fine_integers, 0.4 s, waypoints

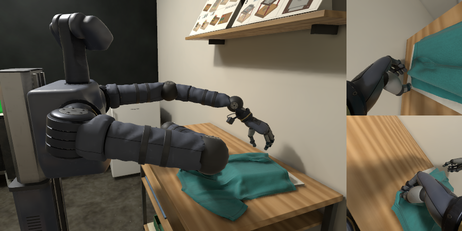R 428 93 834, 2 1 -100, 82 58 2, 0, tips 14 42 125, 21 51 126, 2 50 125, -13 47 122, -27 49 109. L 777 82 906, 26 15 -95, -64 76 -6, 35, tips 15 -22 124, 21 -72 125, 4 -72 125, -13 -73 122, -28 -75 109. Base. Camera 204 -758 1300, 19 95 -26, 98 -20 -1
42821,9335,83350,14348,27785,215,0,1371,4184,12490,2099,5122,12592,162,4976,12499,-1270,4690,12192,-2724,4905,10934,77668,8202,90570,-9860,26671,702,3539,1520,-2192,12403,2129,-7243,12544,405,-7219,12494,-1287,-7318,12205,-2779,-7460,10903,0,0,0

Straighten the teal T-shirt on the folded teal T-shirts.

42882,9389,83349,14172,27879,196,0,2088,8389,10057,1873,2733,11428,474,3881,11905,-1270,4684,12192,-2715,4900,10934,77790,6960,89840,-9291,26742,759,3551,1533,-2167,12405,2126,-7251,12542,408,-7228,12491,-1284,-7326,12201,-2702,-7440,10902,8,0,13
